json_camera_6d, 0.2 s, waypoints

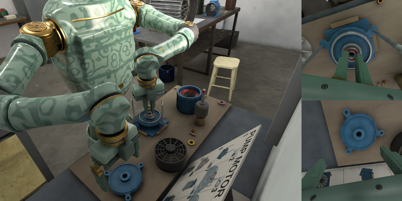R -78 178 497, 4 81 58, 58 -49 65, 110. L -5 38 748, 6 81 58, 93 -25 26, 15. Base. Camera 553, -5 -81 -58
{"right": {"position": [-0.078, 0.178, 0.497], "rotation": [-0.816, -0.307, 0.489, 0.576, -0.494, 0.651], "gripper": 0.110}, "left": {"position": [-0.005, 0.038, 0.748], "rotation": [-0.354, -0.529, 0.771, 0.934, -0.249, 0.258], "gripper": 0.015}, "base": [0.000, 0.000, 0.000]}

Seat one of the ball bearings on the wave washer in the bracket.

{"right": {"position": [-0.078, 0.178, 0.497], "rotation": [-0.816, -0.307, 0.489, 0.576, -0.494, 0.651], "gripper": 0.110}, "left": {"position": [-0.005, 0.040, 0.749], "rotation": [-0.353, -0.529, 0.771, 0.934, -0.249, 0.257], "gripper": 0.015}, "base": [0.000, 0.000, 0.000]}
